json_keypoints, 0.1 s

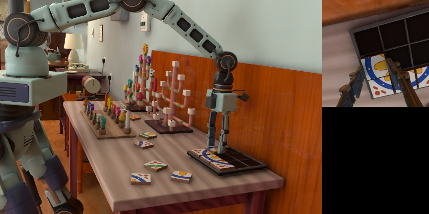R 669 48 46, -1 0 -100, 52 -85 -1, 51. Camera 569 -1005 379, -9 98 -20, 99 10 6
{"arm": {"points": [670.4, 48.1, 166.3, 651.1, 78.5, 46.6, 687.7, 18.3, 46.1]}}

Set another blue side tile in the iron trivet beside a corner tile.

{"arm": {"points": [670.3, 48.0, 160.5, 652.9, 75.7, 40.7, 686.2, 21.0, 40.3]}}
